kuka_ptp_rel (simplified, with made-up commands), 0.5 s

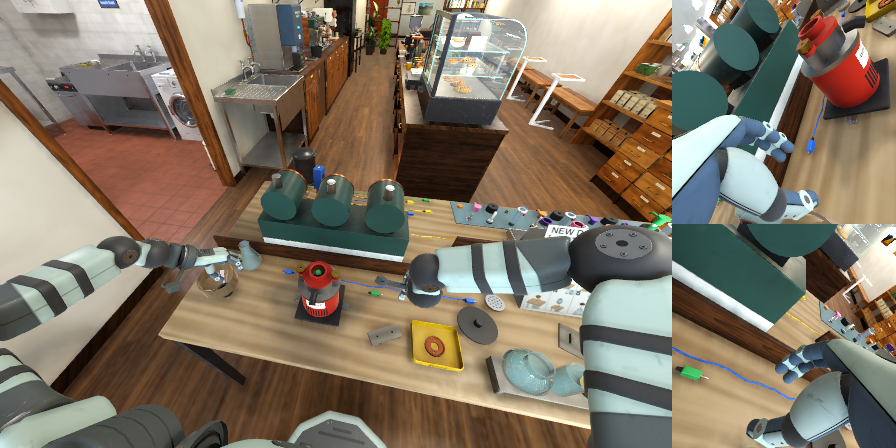R joints 110 19 51 114 62 32 25, 496 -121 966, 4 12 -99, 93 -36 -1, 50, tips 12 8 105, 20 71 105, 5 70 106, -8 34 56. L joints 113 84 49 93 34 -29 -113, 451 395 976, 4 -17 -98, -72 68 -15, 42, tips 13 -12 105, 20 -66 105, 5 -67 105, -8 -34 55. Torso joints 827. Base. Head 10 45. Camera 134 16 1563, 69 12 -71, 17 -98 0

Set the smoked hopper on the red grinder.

R: PTP_REL {A1 -2.93, A2 15.99, A3 -9.18, A4 -2.48, A5 -12.25, A6 5.41, A7 -17.87}
R: GRIP(50.4)
L: PTP_REL {A1 -10.19, A2 -2.71, A3 -5.29, A4 -24.34, A5 -14.27, A6 -22.27, A7 -10.72}
L: GRIP(42.3)
